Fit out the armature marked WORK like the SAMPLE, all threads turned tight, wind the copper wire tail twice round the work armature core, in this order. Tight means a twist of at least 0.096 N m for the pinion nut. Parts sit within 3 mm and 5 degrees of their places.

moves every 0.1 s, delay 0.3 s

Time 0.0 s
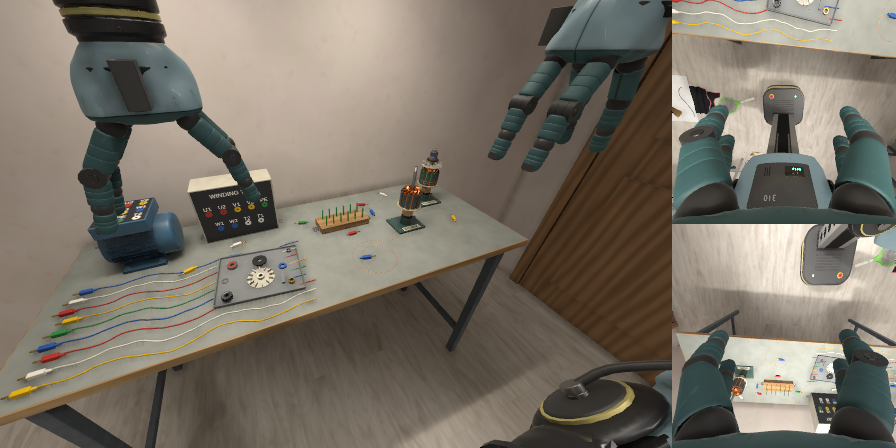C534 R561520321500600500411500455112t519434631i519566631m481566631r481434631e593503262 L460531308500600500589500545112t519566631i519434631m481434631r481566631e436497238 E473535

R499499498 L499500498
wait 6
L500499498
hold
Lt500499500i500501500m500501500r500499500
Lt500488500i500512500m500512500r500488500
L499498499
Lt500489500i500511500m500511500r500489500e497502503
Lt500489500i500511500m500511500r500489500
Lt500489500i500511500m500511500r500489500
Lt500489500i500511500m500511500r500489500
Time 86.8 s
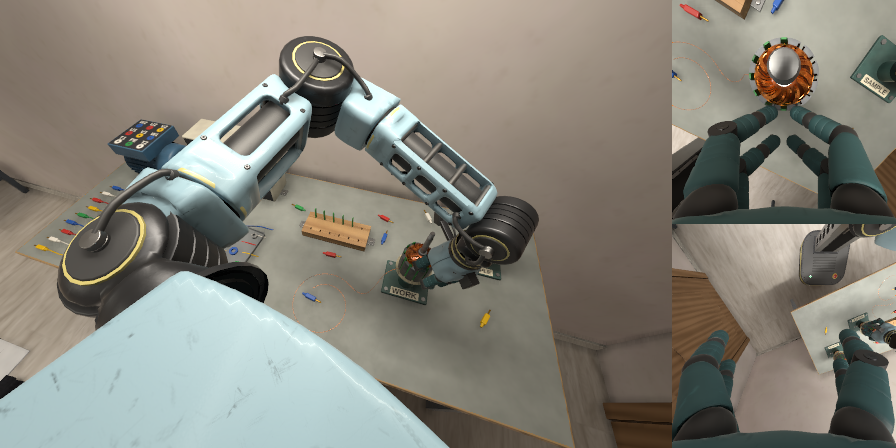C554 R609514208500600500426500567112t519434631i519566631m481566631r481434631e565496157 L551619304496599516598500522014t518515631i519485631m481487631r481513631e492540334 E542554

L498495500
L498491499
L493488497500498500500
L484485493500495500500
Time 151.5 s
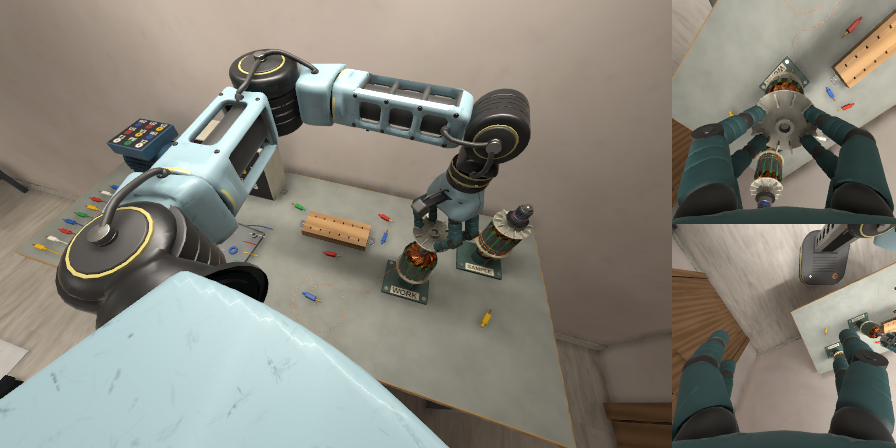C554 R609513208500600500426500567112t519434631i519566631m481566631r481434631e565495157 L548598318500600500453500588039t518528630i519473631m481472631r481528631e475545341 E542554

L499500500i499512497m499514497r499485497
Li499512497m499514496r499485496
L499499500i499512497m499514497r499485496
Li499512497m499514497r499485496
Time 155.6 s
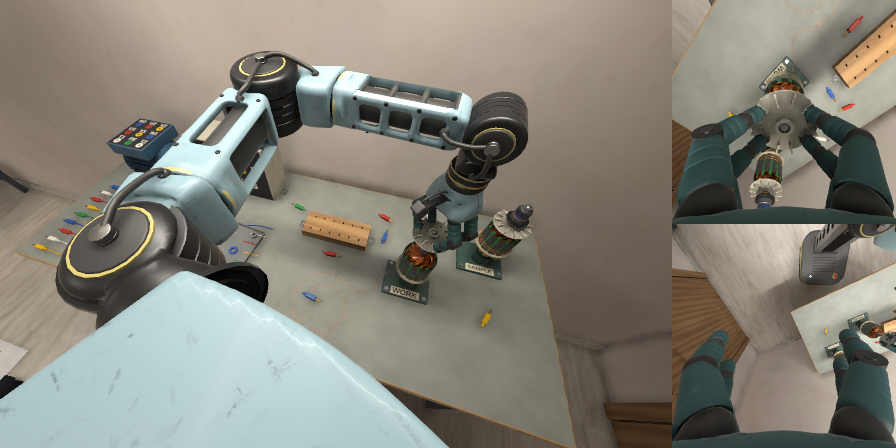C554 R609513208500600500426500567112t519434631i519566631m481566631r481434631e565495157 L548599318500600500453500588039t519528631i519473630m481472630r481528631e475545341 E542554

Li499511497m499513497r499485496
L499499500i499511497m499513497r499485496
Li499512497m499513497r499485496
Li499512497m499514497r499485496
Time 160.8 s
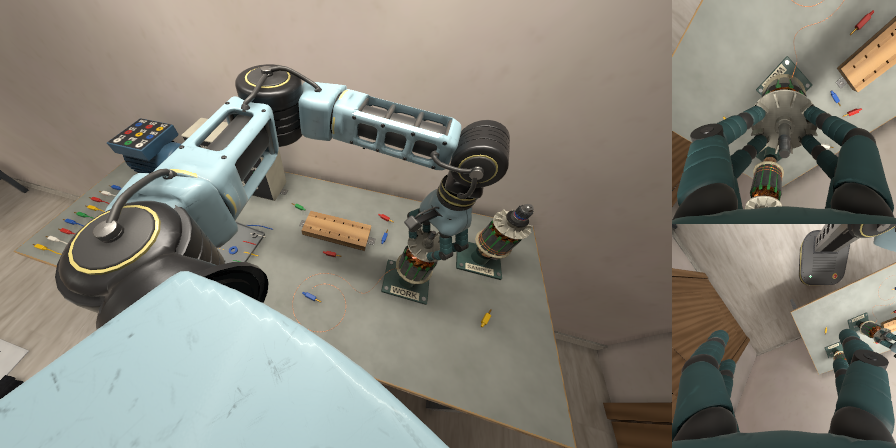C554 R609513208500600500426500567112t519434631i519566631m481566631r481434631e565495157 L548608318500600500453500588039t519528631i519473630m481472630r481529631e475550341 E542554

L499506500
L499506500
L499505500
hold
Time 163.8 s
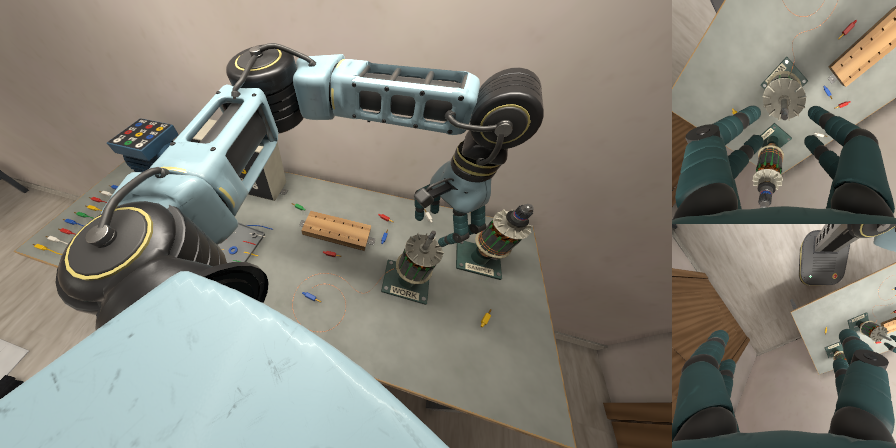C554 R609513208500600500426500567112t519434631i519566631m481566631r481434631e565495157 L548592318500600500453500588048t518533631i519468631m481468631r481532631e475543341 E542554

Lt500505501i500494502m500494502r500506502
Lt500516502i500484503m500484503r500516503
Lt500526501i500474501m500474501r500526501
Lt500527499i500472499m500472499r500528499
Lt500518497
Lt500509498i500489498m500489498r500511498
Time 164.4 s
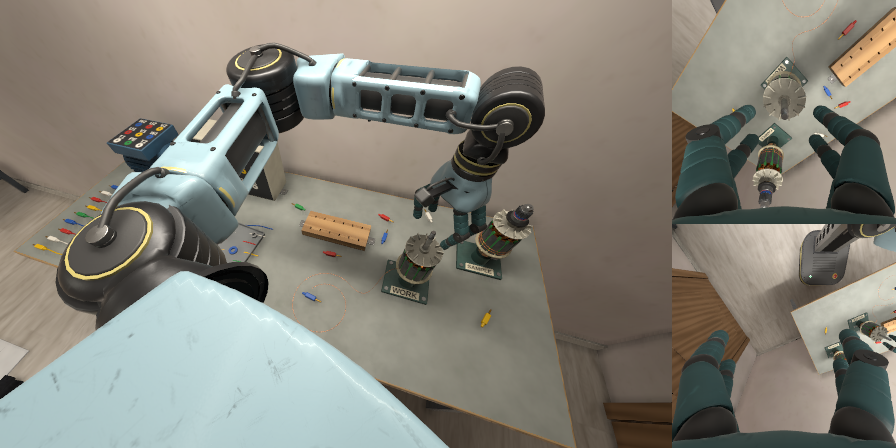C554 R609513208500600500426500567112t519434631i519566631m481566631r481434631e565495157 L548592318500600500453500588077t518548634i519454634m481455634r481546634e475543341 E542554

hold
Lr500502499
L498500500t500494500i500505499m500505499r500495499
L493502502500499500500t500488500i500511500m500511500r500489500
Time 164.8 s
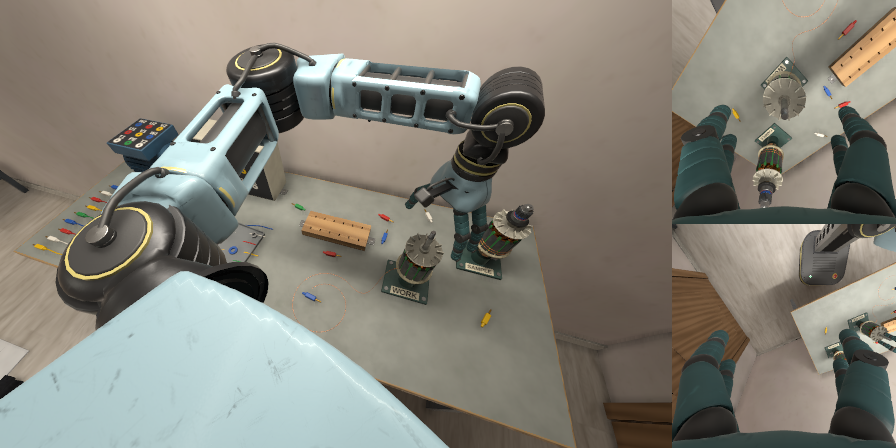C554 R609513208500600500426500567112t519434631i519566631m481566631r481434631e565495157 L548592318500600500453500588112t518566631i519435632m481435632r481565632e475543341 E542554

L487504504500497499500t500489500i500511500m500511500r500489500
L476509507501493499500t500489500i500511500m500511500r500489500
L465514511501489498500t500489499i500510499m500510499r500490499
L452519515501485498500t500489497i500510498m500510498r500490498
L441523519502482498500t500489489i500511492m500511492r500489492
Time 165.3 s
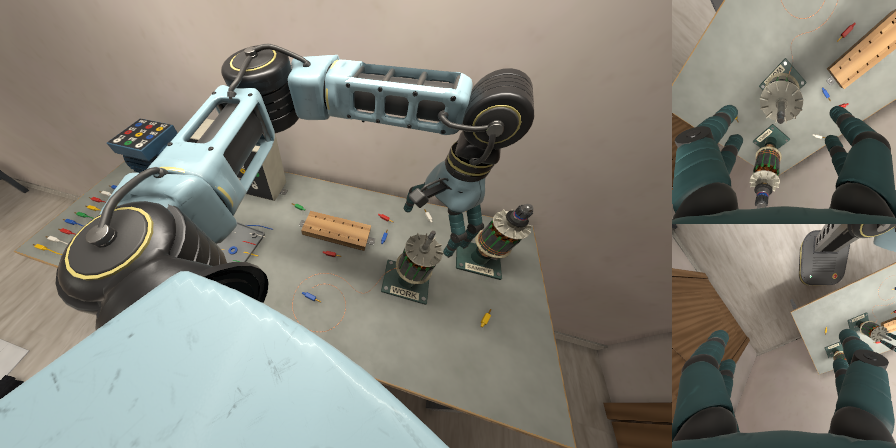C554 R609513208500600500426500567112t519434631i519566631m481566631r481434631e565495157 L545593319501600500451500587094t518555631i519445632m481445632r481555632e473543342 E542554

L433527521502479498500t500483482i500514486m500514486r500486486e428509494
L430529522502478498500t500486484i500516483m500516483r500484483
L428529522502477498500t500489489i500513486m500513486r500487486
L428529523503477499500t500492494i500509490m500509490r500491490
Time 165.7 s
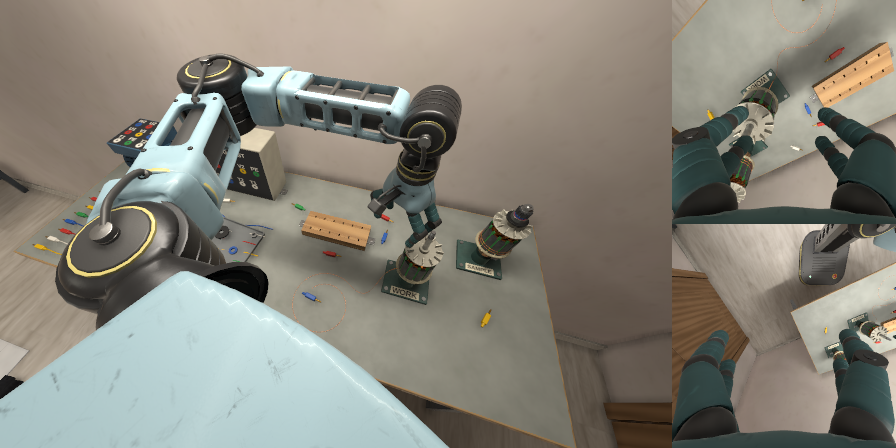C554 R609513208500600500426500567112t519434631i519566631m481566631r481434631e565495157 L525601325504600503433500574060t519537622i519460625m481460625r481540625e449547342 E542554

L428529523503477499500t500498497i500508494m500507494r500492494
L428530523504477499500t500498498i500502497m500502497r500498497
L428530522504477499500t500498499i500503498m500503498r500497498
L429530522504477500500t500499499i500500499m500501499r500500499
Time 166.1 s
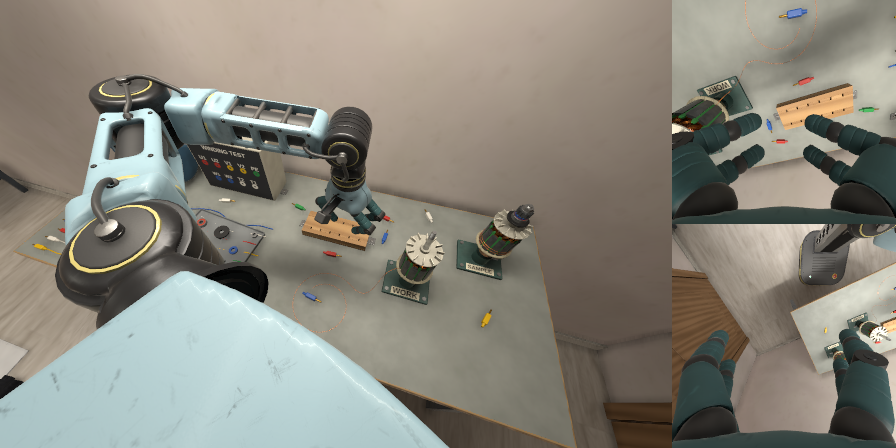C554 R609513208500600500426500567112t519434631i519566631m481566631r481434631e565495157 L501612334505600507415501553034t519524610i519474611m481474611r481526611e422551332 E542554

L429529518504477500500t500496499i500504498m500504498r500496498e458494446
L429529514504477500500t500499500i500502499m500502499r500498499e465494446
L429528505504477500500t500497499i500505498m500505498r500495498
L430528496504477500500t500501501i500500501m500500501r500500501
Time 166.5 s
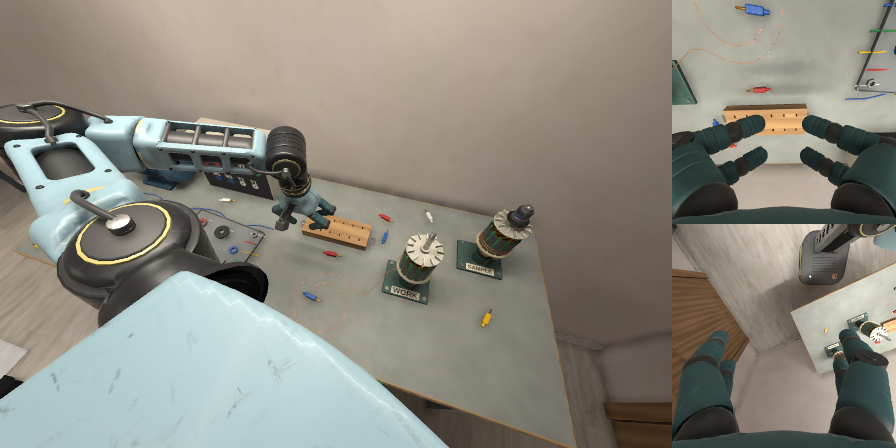C554 R609513208500600500426500567112t519434631i519566631m481566631r481434631e566495158 L476622342504599513404501527030t519523609i519476609m481477609r481524609e403549313 E542554

L430528485504477501500i500499501m500499501
L432527478504477501500e487487445
L434526473504478502500e491487447
L439527471504479501500e495491451
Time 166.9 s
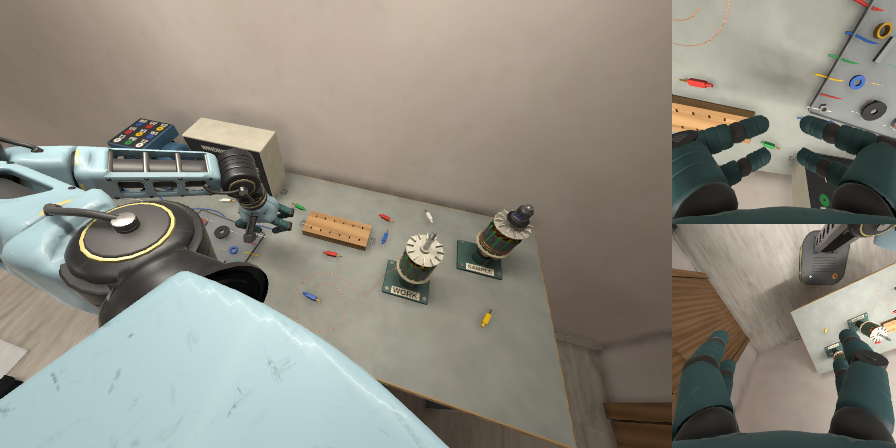C554 R609513208500600500426500567112t519434631i519566631m481566631r481434631e566495158 L451633342501598518400501499027t519522609i519479609m481479609r481521609e393546293 E542554

L447528473503482502500e498496464
L456528478502485501500e499502473
L469525485501489501500
L480522490501493501500
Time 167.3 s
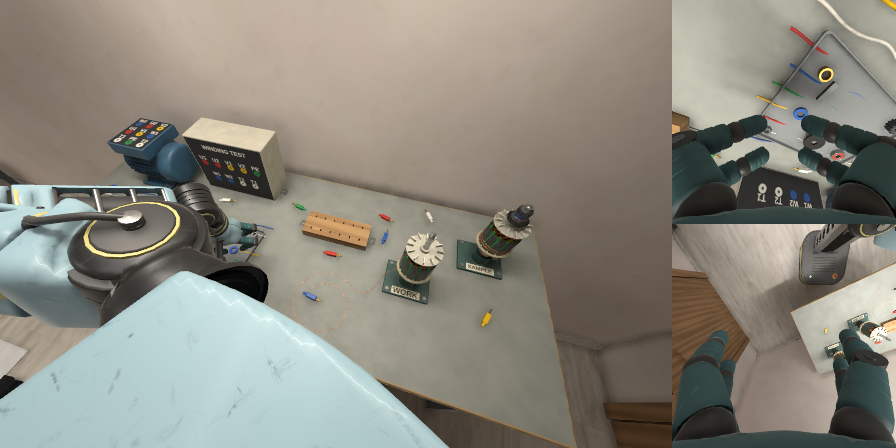C554 R609513208500600500426500567112t519434631i519566631m481566631r481434631e566495158 L428643333494597522404500473029t519522609i519478609m481478609r481522609e391542276 E542554

L490517495
L496511498
L500506500
hold
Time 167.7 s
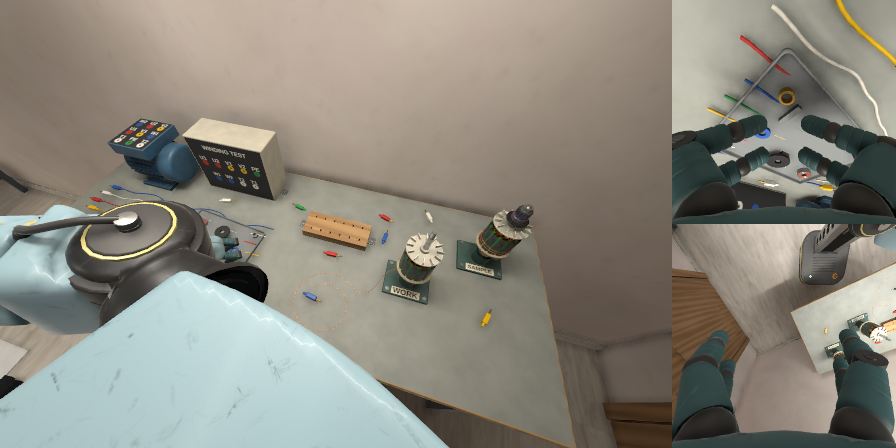C554 R609513208500600500426500567112t519434631i519566631m481566631r481434631e566495158 L420651328491597523407500464029t519522609i519478609m481478609r481522609e391544272 E542554

hold
hold
hold
hold
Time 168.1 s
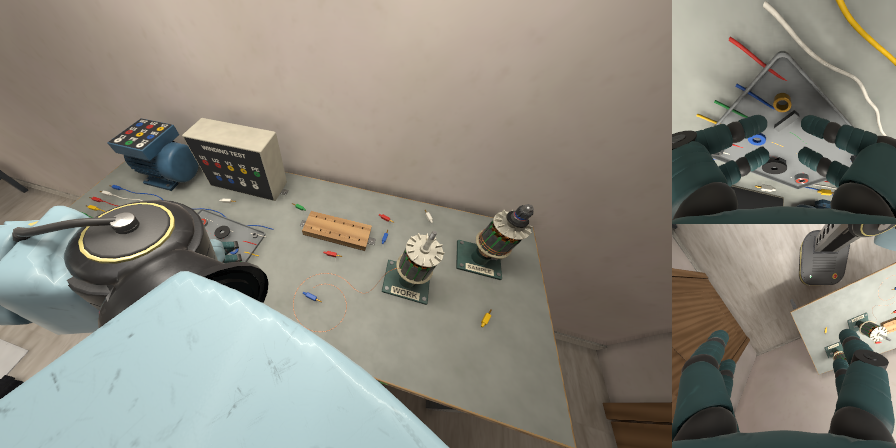C554 R609513208500600500426500567112t519434631i519566631m481566631r481434631e566495158 L419653328491597523407500463029t519522609i519478609m481478609r481522609e391546272 E542554

L501499500
L502499500
hold
L501500500
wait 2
L500505500
L500511500500499500500
L500515500
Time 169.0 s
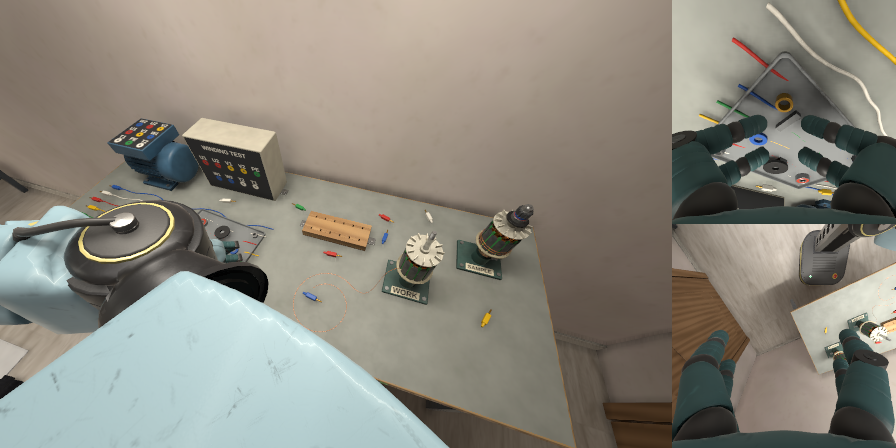C554 R609513208500600500426500567112t519434631i519566631m481566631r481434631e566495158 L420653328491597523407500463029t519522609i519478609m481478609r481522609e391546273 E542554

L500515500
L500513500
L500510500
hold
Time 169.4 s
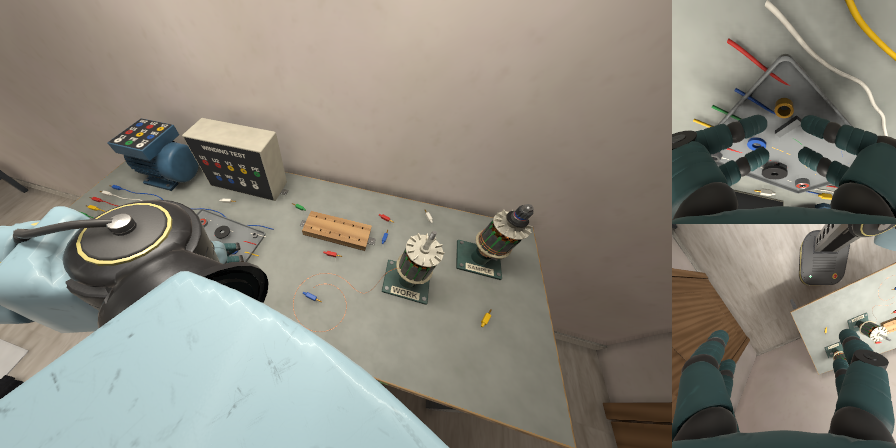C554 R609513208500600500426500567112t519434631i519566631m481566631r481434631e566495158 L419657328491597523407500462029t519522609i519478609m481478609r481522609e391550274 E542554

hold
hold
Lt500495500i500505500m500505500r500495500
hold
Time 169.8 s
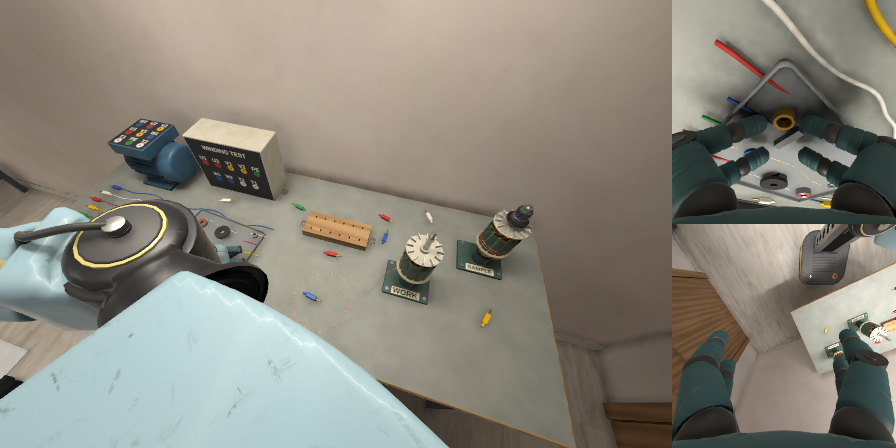C554 R609513208500600500426500567112t519434631i519566631m481566631r481434631e566495158 L419660328491597523407500463028t519522609i519478609m481478609r481522609e391552275 E542554

Lt500495500m500505500r500495500
Lt500496501i500504501m500505500r500495500
Lt500496501i500504501m500505500r500495500
Lt500500501i500502501m500505500r500495500
Li500499500m500505500r500495500
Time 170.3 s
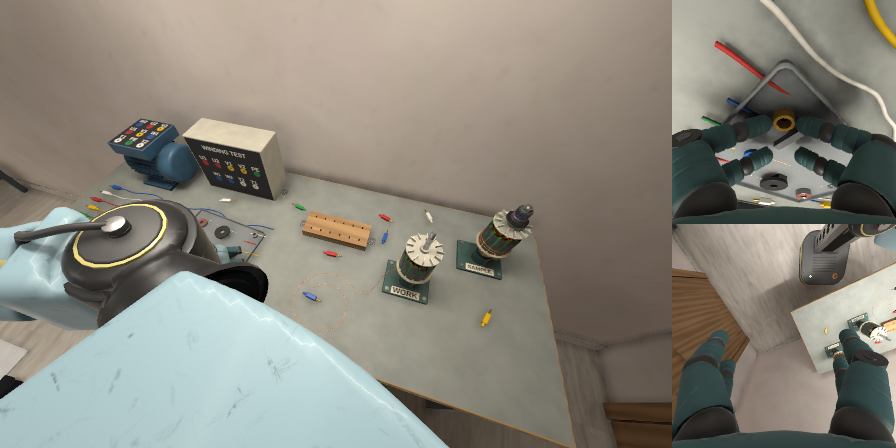C554 R609513208500600500426500567112t519434631i519566631m481566631r481434631e566495158 L419660328491597523407500463018t519517608i519482608m481483609r481517609e391552275 E542554

Lm500505500r500495500
Lt500501500m500505500r500495500
Lm500505500r500495500
Lm500505500r500495500
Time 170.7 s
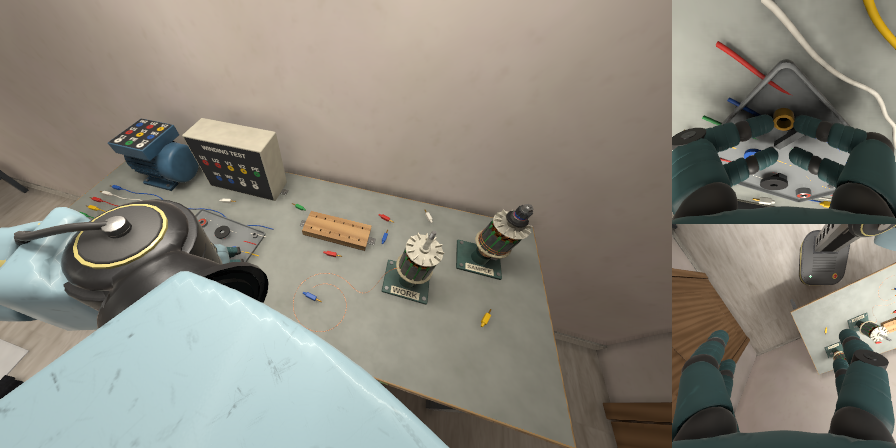C554 R609513208500600500426500567112t519434631i519566631m481566631r481434631e565495158 L419660328491597523407500463016t519516609i519483609m481488609r481512609e391552275 E542554

Lt500499500i500501500m500500499r500499499
Lt500498499i500503498m500502497r500498497
Lt500497499i500504498r500498497
Lm500503498r500497498
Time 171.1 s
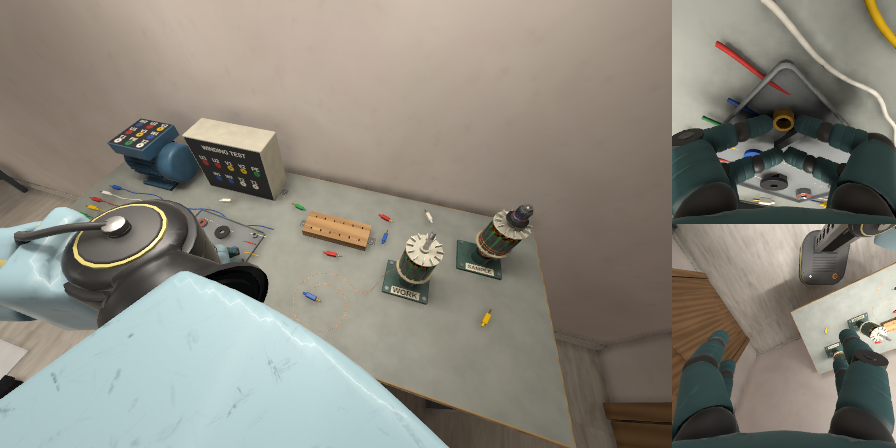C554 R609513208500600500426500567112t519434631i519566631m481566631r481434631e566495158 L419660328491597523407500463017t519516609i519483608m481493609r481507610e391552275 E542554

hold
hold
L501499500i500503499m500502499r500498499
L501496500t500499500i500502500m500501500r500499500
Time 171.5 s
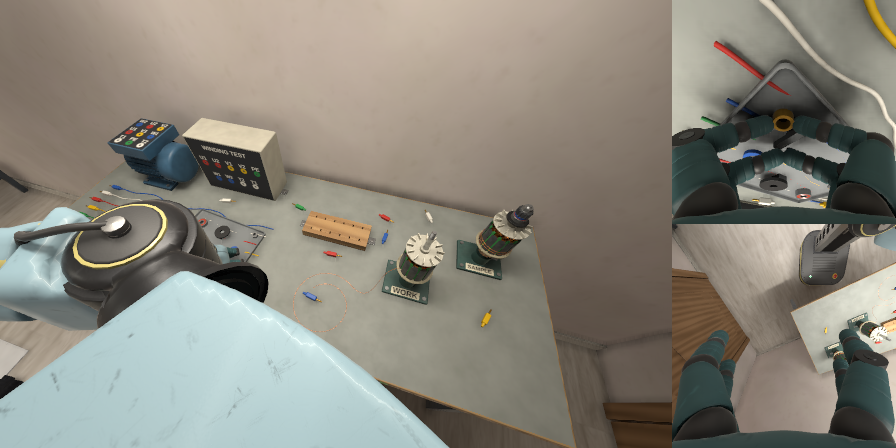C554 R609513208500600500426500567112t519434631i519566631m481566631r481434631e566495158 L419660328491597523407500463015t519515608i519484608m481493608r481506608e391552275 E542554

L502489502500501500500
L504482505500502500500r500499499
L509476513500505500500
L516474523500508500500
L526473533500512500500
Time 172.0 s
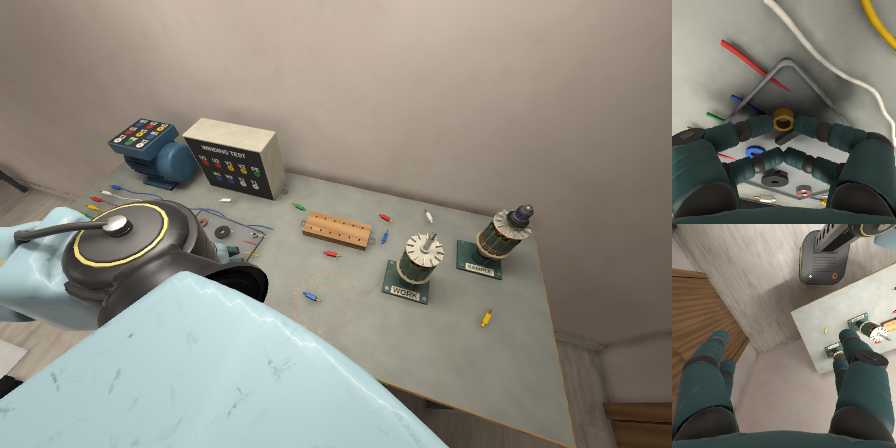C554 R609513208500600500426500567112t519434631i519566631m481566631r481434631e566495158 L420657329491597523407500464016t519515609i519483609m481493608r481506609e391550275 E542554

L537473539500515500500
L548474538500518500500
L556474533500521500500
L564473522500522500500
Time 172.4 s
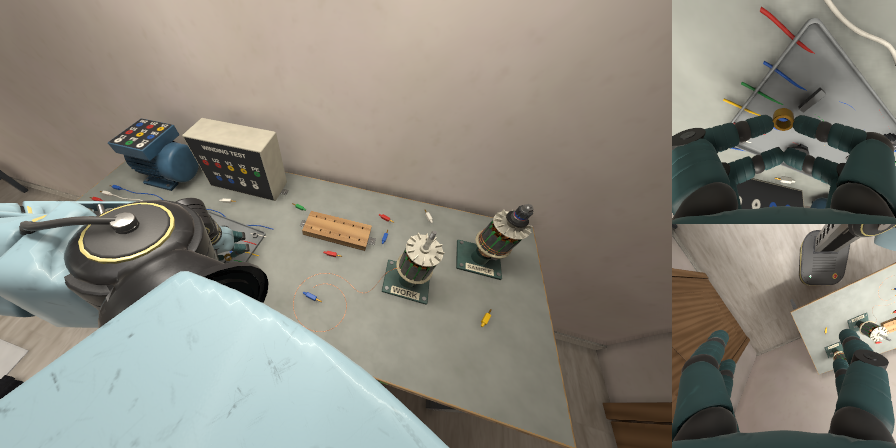C554 R609513208500600500426500567112t519434631i519566631m481566631r481434631e566495158 L428647339494597523403500476016t519515609i519484609m481493608r481506608e391547282 E542554

L570472511501522499500
L574470502501522499500
L575469497500523499500
L576469495500523500500t500498499i500503498m500502499r500498499
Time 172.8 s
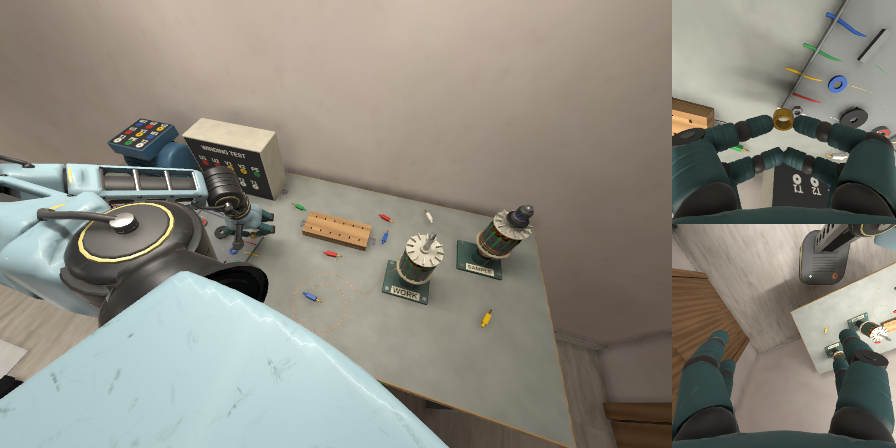C554 R609513208500600500426500567112t519434631i519566631m481566631r481434631e566495157 L450638348500597524400499502016t519515609i519484609m481493608r481506608e394548297 E542554

L576469495500522500500i500504498
L577469494500522499500m500503498r500497498
L576468494500522499500t500497499i500504498
L576468494500523499500
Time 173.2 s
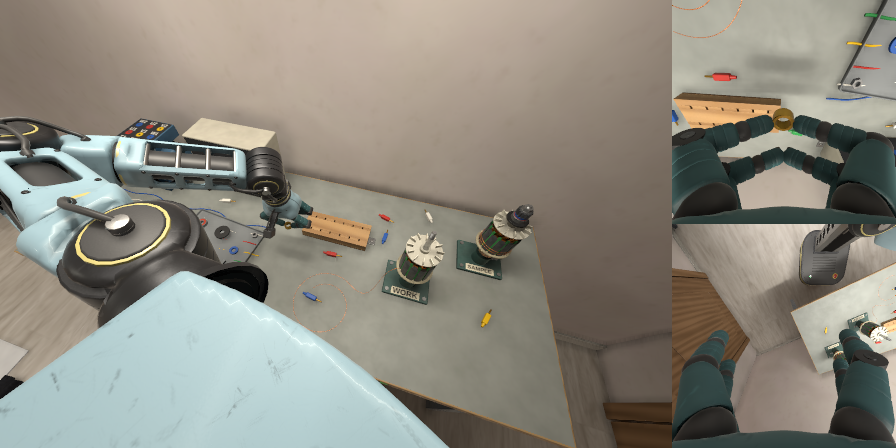C554 R609513208500600500426500567112t519434631i519566631m481566631r481434631e565495158 L477627347506597523404499529015t519515609i519484609m481493608r481506608e404551315 E542554

L576468495500523499500i500504498
Re500501500 L576469494500523499500e564491538
L576468493500522499500e566488531
L573469489500522499500e567484523
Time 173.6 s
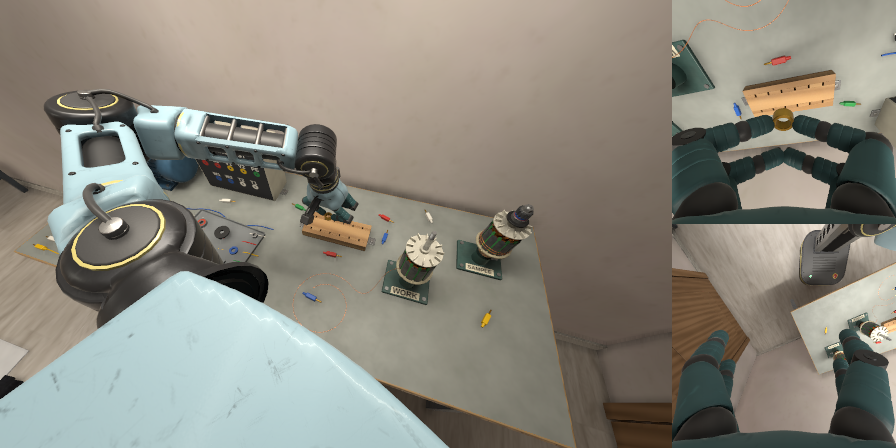C554 R609513208500600500426500567112t519434631i519566631m481566631r481434631e565495157 L504616346512597520416499554014t519515609i519484609m481493608r481506608e422551332 E542554

L569470483500522499500e563487516
L562473472501522499500e558489510
L555476463501522499500e553491505
L544483457500520499500e546492501
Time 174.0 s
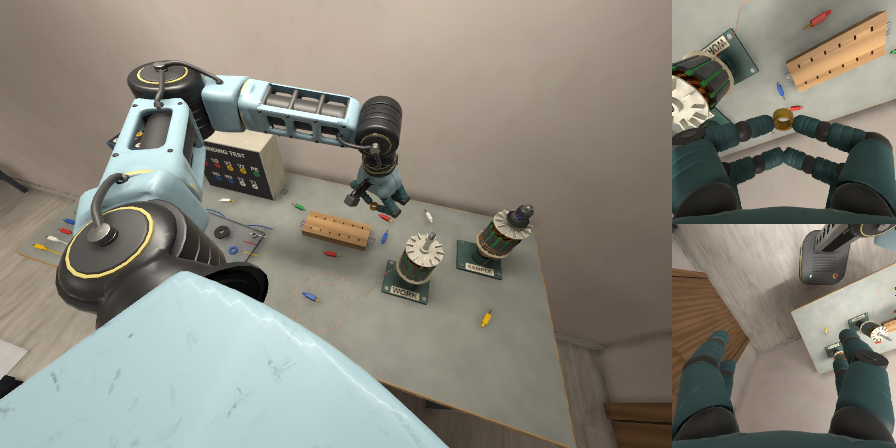C554 R609513208500600500426500567112t519434631i519566631m481566631r481434631e565495157 L528606343517597516431500573014t519515609i519484609m481493608r481506608e440547340 E542554

L534489456500517499500
L524495462500513499500
L515499470500510499500
L508502482499506499500
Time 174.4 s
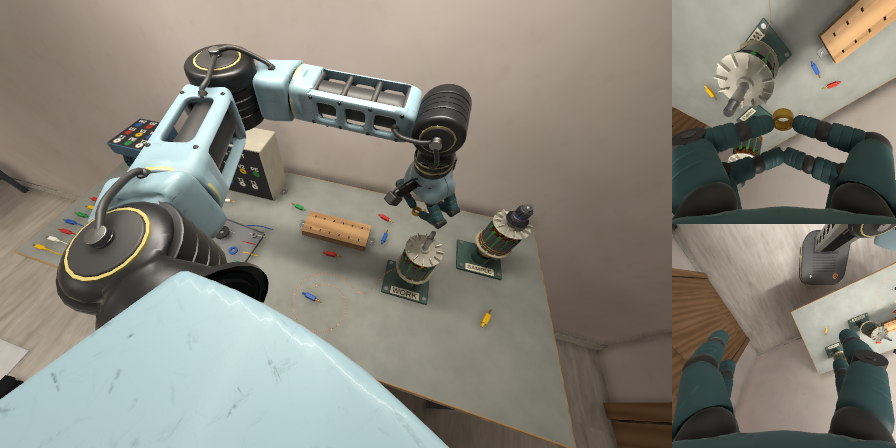C554 R609513208500600500426500567112t519434631i519566631m481566631r481434631e565495157 L548598328521597512454499589014t519515609i519484609m481493608r481506608e463543343 E542554

L503504491t500499499i500502499m500501499r500499499
hold
hold
hold
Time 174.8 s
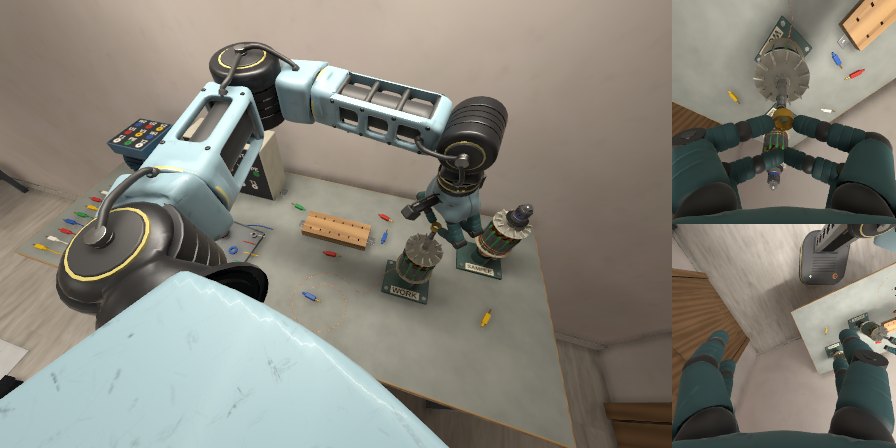C554 R609513208500600500426500567112t519434631i519566631m481566631r481434631e565495157 L553598320522597510463499593014t519515609i519484609m481493608r481506608e469543342 E542554

hold
hold
hold
L497499499
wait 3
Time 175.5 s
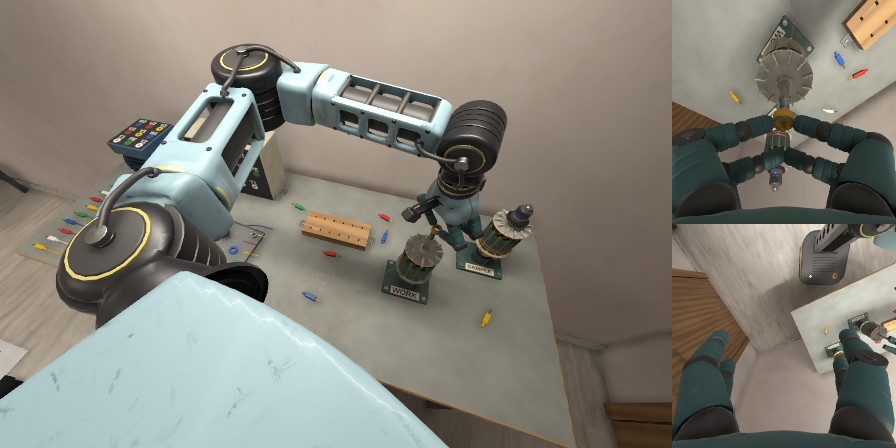C554 R609513208500600500426500567112t519434631i519566631m481566631r481434631e565495157 L553598320523597509463500593015t519515609i519484609m481493608r481506608e469543342 E542554

hold
L499501500
L498503500t500498499i500503499m500502499r500498499
L498505500
L498506500
L499507500
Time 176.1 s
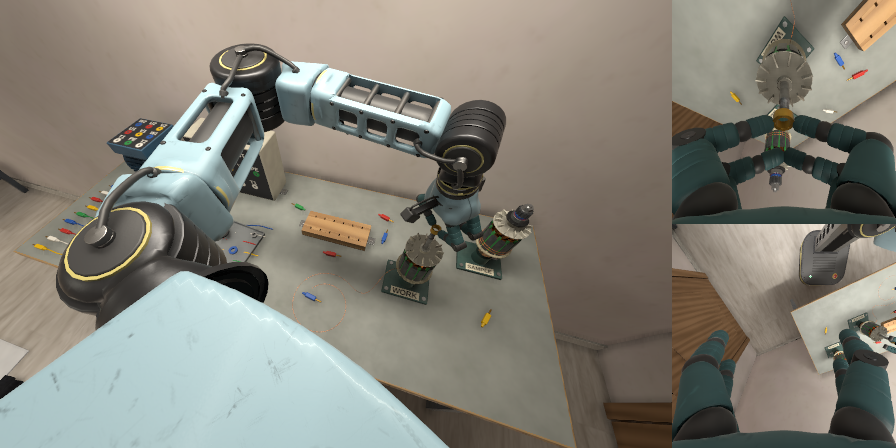C554 R609513208500600500426500567112t519434631i519566631m481566631r481434631e565495157 L553599320523597509463500593015t519515609i519484609m481493608r481506608e469544342 E542554

L499507500
L499506499
L499506499
L499506499
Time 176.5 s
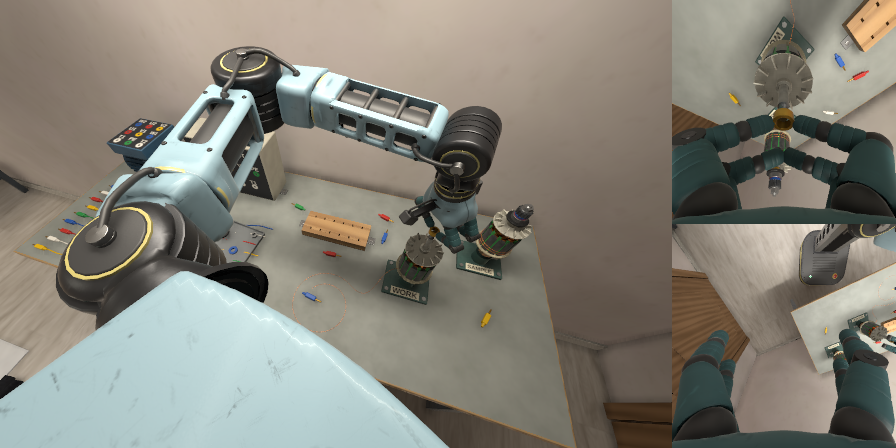C554 R609513208500600500426500567112t519434631i519566631m481566631r481434631e565495157 L553601320523597509463500593015t519515609i519484609m481493608r481506608e469545342 E542554

L499506500
L498506500
L498506500
L498506500
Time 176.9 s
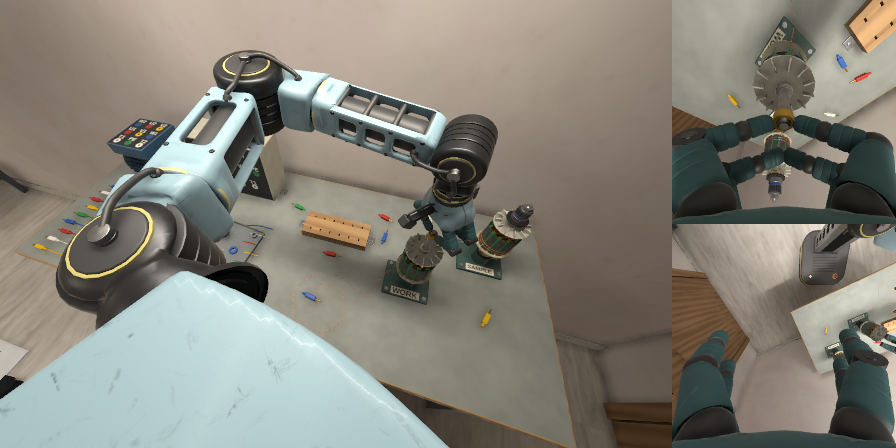C554 R609513208500600500426500567112t519434631i519566631m481566631r481434631e565495157 L553603320523597509463500593015t519515609i519484609m481493608r481506608e469546342 E542554

L499506500
L499507500
L499507499
L499506499
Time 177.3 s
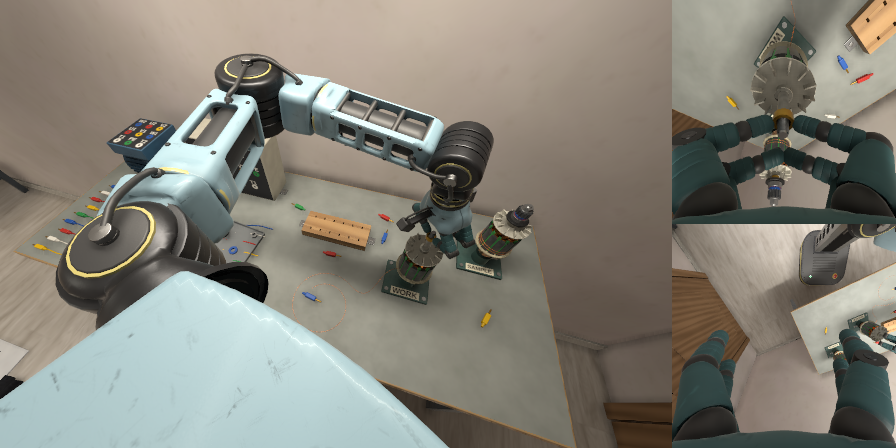C554 R609513208500600500426500567112t519434631i519566631m481566631r481434631e565495157 L552606320523597509463500593015t519515609i519484609m481493608r481506608e469547343 E542554

L499506499
L499506500
L498506500
L498506500
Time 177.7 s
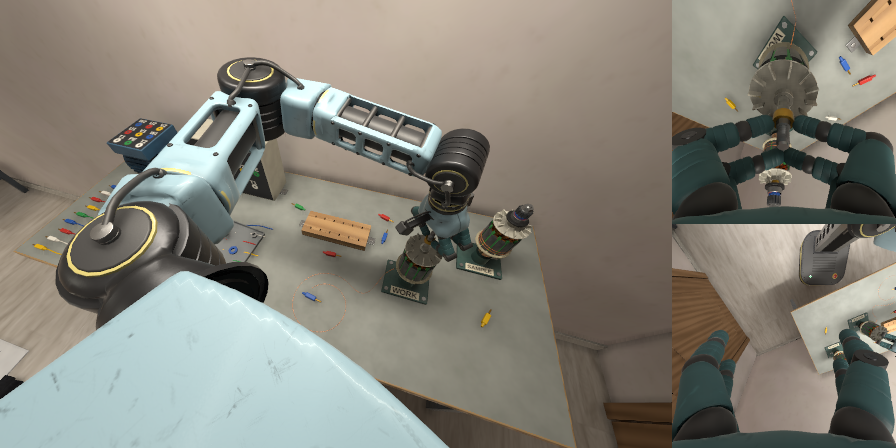C554 R609513208500600500426500567112t519434631i519566631m481566631r481434631e565495157 L553608320523597509463500593015t519515609i519484609m481493608r481506608e469548342 E542554

L499506500
L499506499
L499506499
L498506499
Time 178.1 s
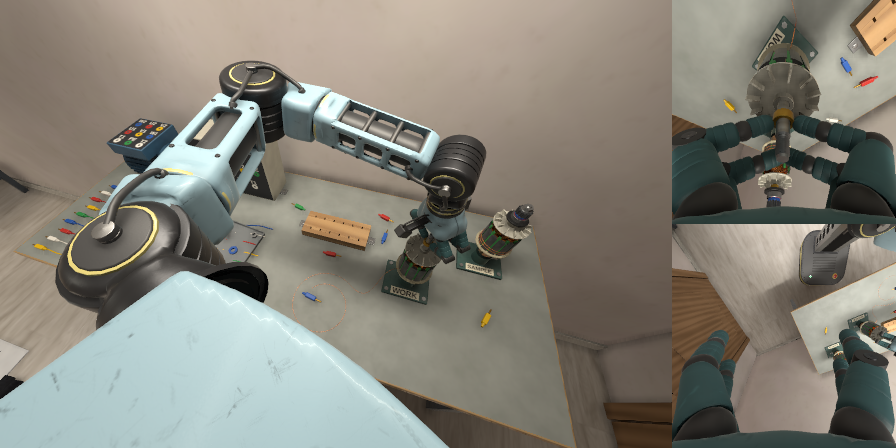C554 R609513208500600500426500567112t519434631i519566631m481566631r481434631e565495157 L552611320523597509463500593015t519515609i519484609m481493608r481506608e469549343 E542554

L499507500
L499505500
hold
hold
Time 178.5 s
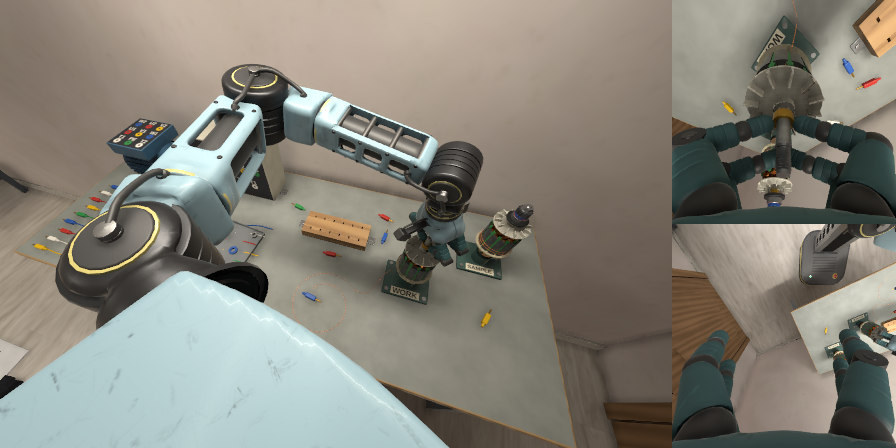C554 R609513208500600500426500567112t519434631i519566631m481566631r481434631e565495157 L553613320523597509463500593015t519515609i519484609m481493608r481506608e469550342 E542554

hold
Lt500499499i500502499m500501499r500499499
Lt500500501i500500501m500500501r500500501
Lt500502500i500498500m500498500r500502500
Lt500504500i500496500m500496500r500504500
hold
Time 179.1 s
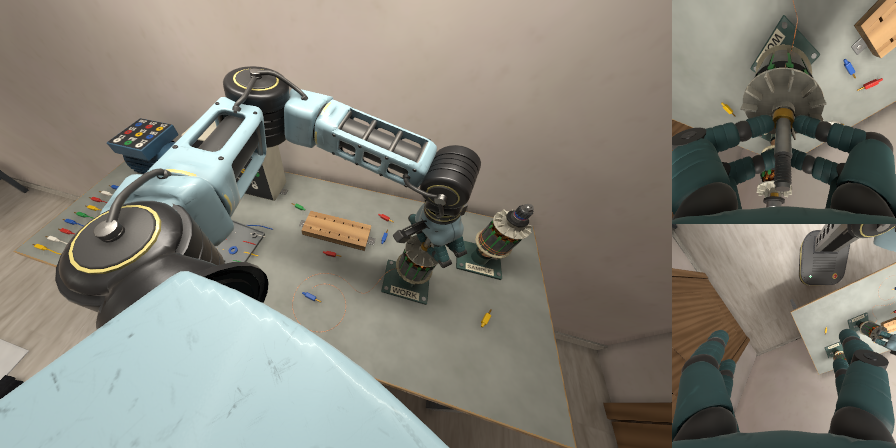C554 R609513208500600500426500567112t519434631i519566631m481566631r481434631e565495157 L553614320523597509463500593015t519515609i519484609m481493608r481506608e469550342 E542554

Lt500501500i500498500m500494500r500506500
Lt500499500i500502500m500493500r500507500
Lr500506500
Lt500499500
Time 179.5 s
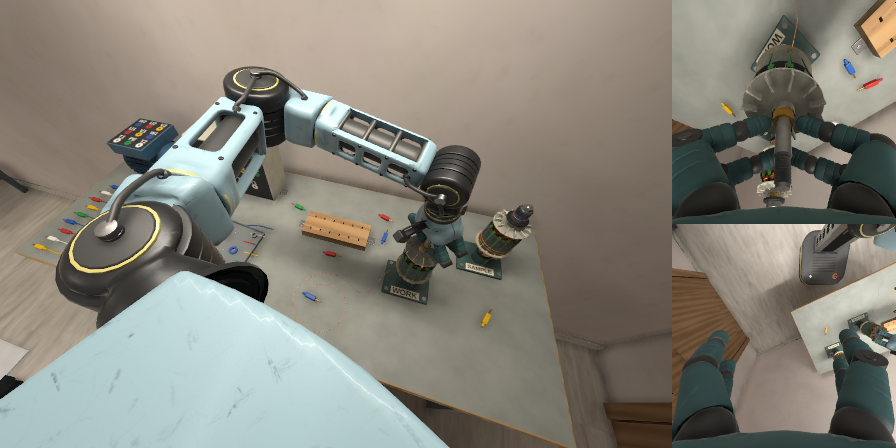C554 R609513208500600500426500567112t519434631i519566631m481566631r481434631e565495157 L553614320523597509463500593022t519518609i519481610m481490609r481509609e469550342 E542554

hold
hold
L498498500
L498494500
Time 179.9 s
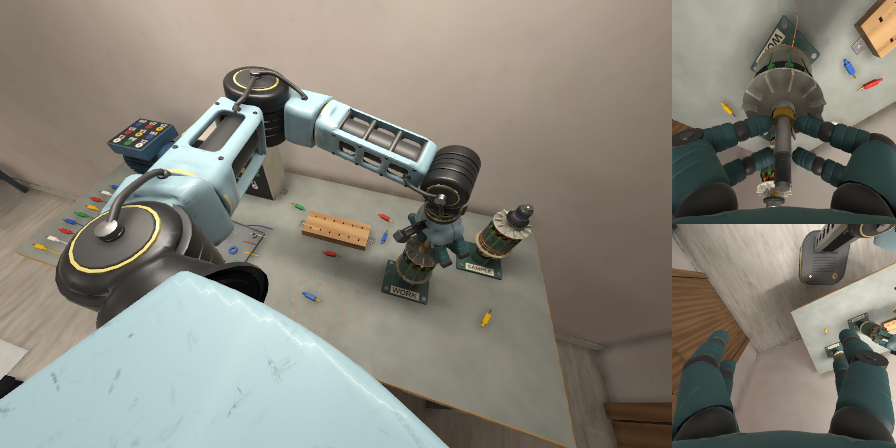C554 R609513208500600500426500567112t519434631i519566631m481566631r481434631e565495157 L553614320523597509463500593019t519517609i519482610m481484609r481516609e469550342 E542554

L499488500e499491500
L499479499
L499469500
L496459502
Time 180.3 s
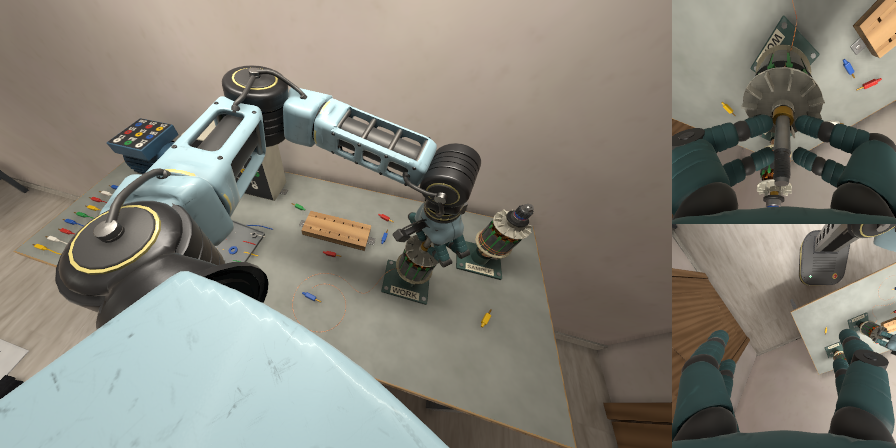C554 R609513208500600500426500567112t519434631i519566631m481566631r481434631e565495157 L552612320523597509463500593019t519517609i519483610m481483609r481517609e469549342 E542554

L492450505500498501500
L485445510500496501500t500510502i500491502m500490503r500510503
L476445515499495502500t500510503i500490502m500489503r500511503
L466453519499493502500
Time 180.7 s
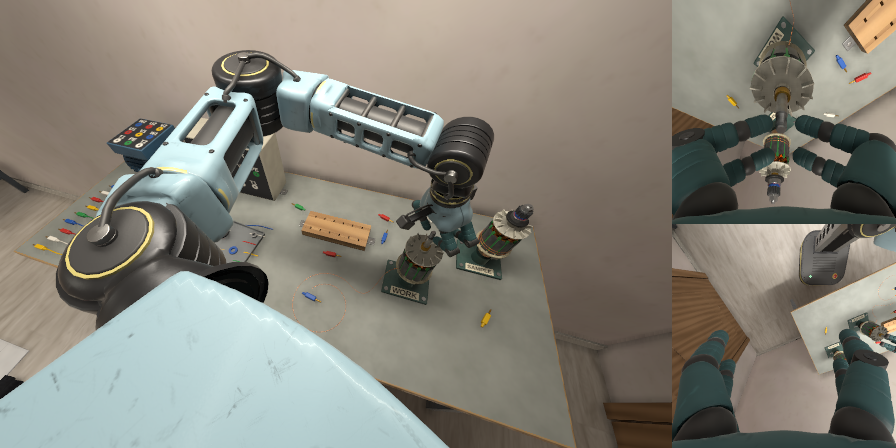C554 R609513208500600500426500567112t519434631i519566631m481566631r481434631e565495157 L552602321523597509463500593019t519517609i519483610m481483609r481517609e468545343 E542554

L455466522499492503500
L446484523499490503500t500501500
L438503522498489504500
L433519519498489504500
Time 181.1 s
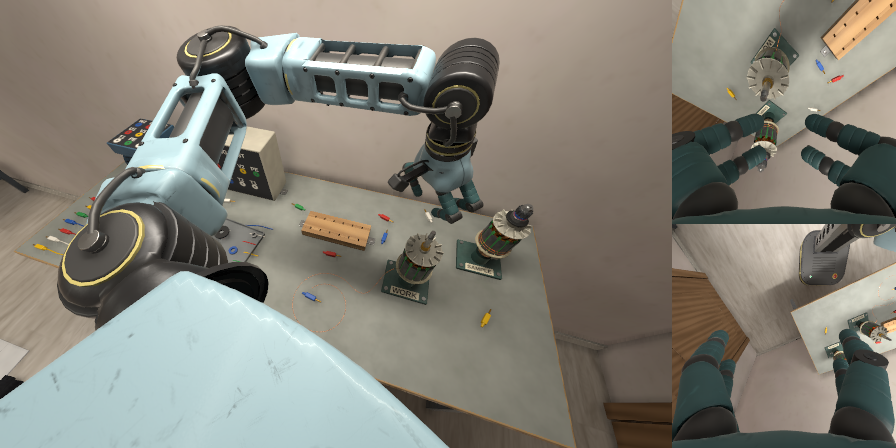C554 R609513208500600500426500567112t519434631i519566631m481566631r481434631e565495157 L541582327520597510455500589037t519527612i519473611m481473611r481527612e457538342 E542554

L430531517498489504500
L428537515498489504500
L427540514498489504500
L427540514498489504500
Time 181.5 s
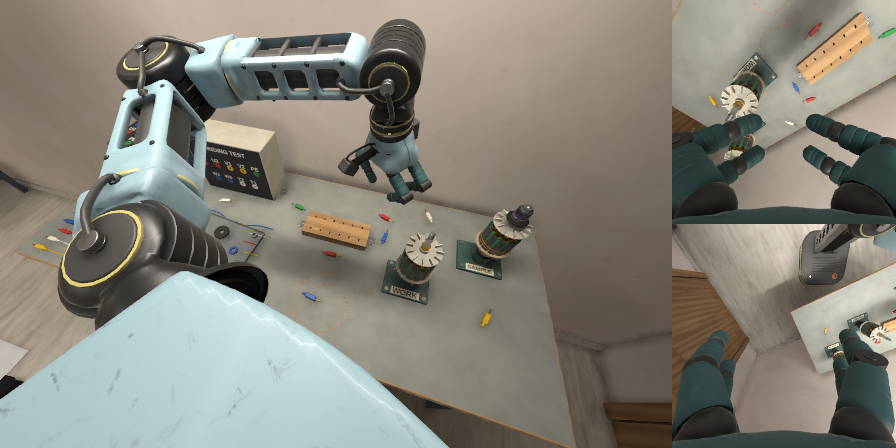C554 R609513208500600500426500567112t519434631i519566631m481566631r481434631e565495157 L519586334516598510444500583038t519527612i519473611m481473611r481527612e435543339 E542554

L427540514498489504500
L427540514497489503500e447512446
Re500501502 L427541514497489503500e455510444
L427541514498489503500e463506444
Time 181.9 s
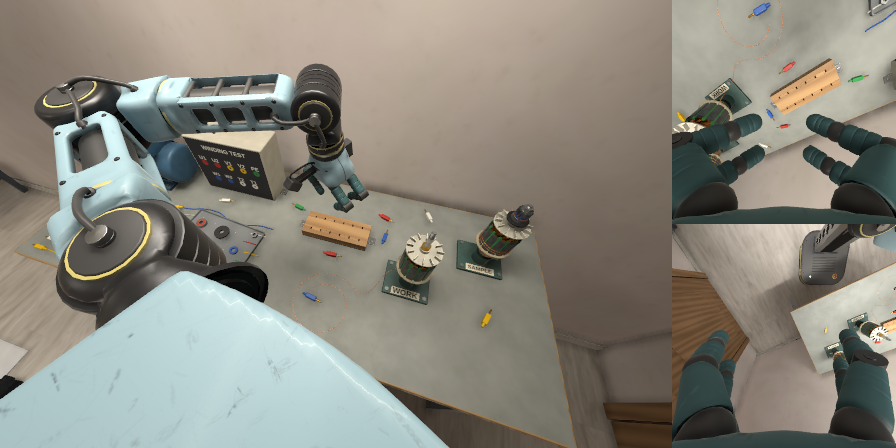C554 R609513208500600500426500567112t519434631i519566631m481566631r481434631e565495157 L494600340511599509434500575038t519527612i519473611m481473612r481527612e412549325 E542554

L427540514498489504500e471501449
L427540514498489504500e478499454
L427540514498489504500e484498461
L427540514498489503500e490497469
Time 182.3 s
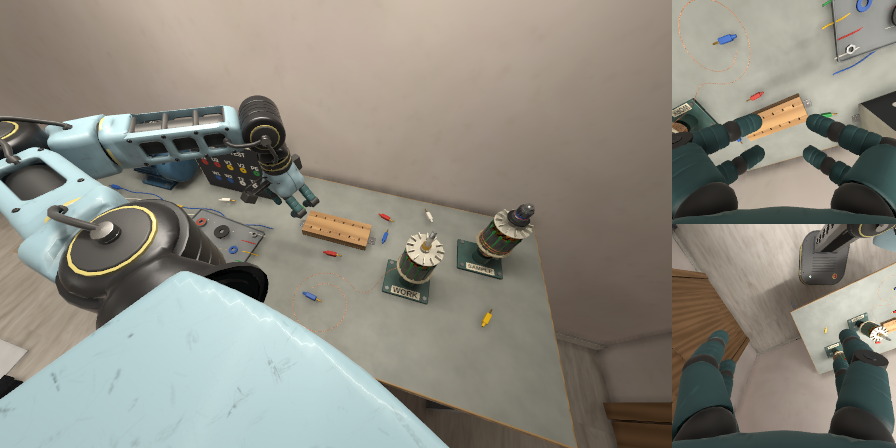C554 R609513208500600500426500567112t519434631i519566631m481566631r481434631e566495158 L468615345507599507424501565038t519527612i519473611m481473612r481527612e398552305 E542554

L427541514497489503500e493498477
L427541514497490503500e496501485
L429541514498490503500
L435540513498490503500
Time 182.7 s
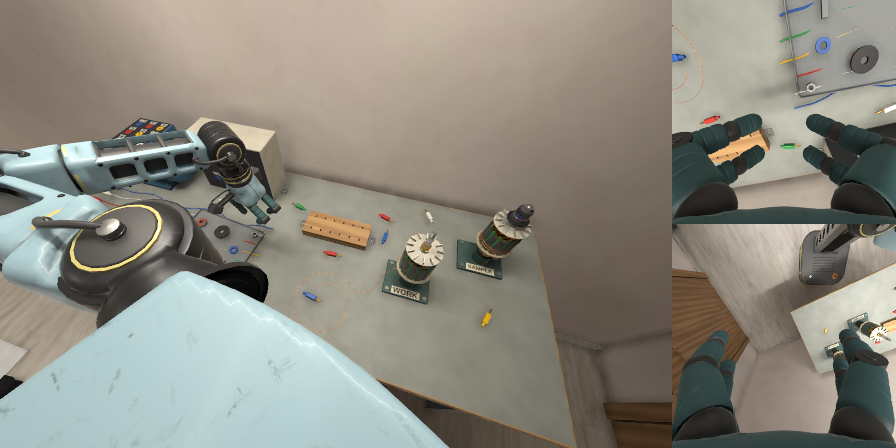C554 R609513208500600500426500567112t519434631i519566631m481566631r481434631e565495158 L443629350504600504416501555038t519527612i519473611m481473612r481527612e393551293 E542554

L444539511499491503500
L456535508499494502500
L469530505500496502500e503506509
L481523503e503507508
